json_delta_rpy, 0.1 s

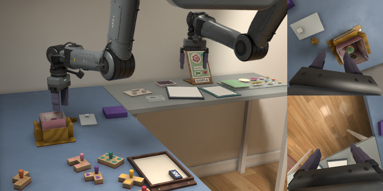R 531 -64 236, 0 0 -100, 0 100 0, 94. L 356 512 110, 0 0 -100, -94 35 0, 56. Base. Camera -984 275 561, 95 -7 -29, -7 -100 2

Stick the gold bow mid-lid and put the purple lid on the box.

{"left": {"position": {"x": 11.7, "y": -3.7, "z": -0.5}, "rotation": {"roll": 0.0, "pitch": 0.0, "yaw": 3.8}}}
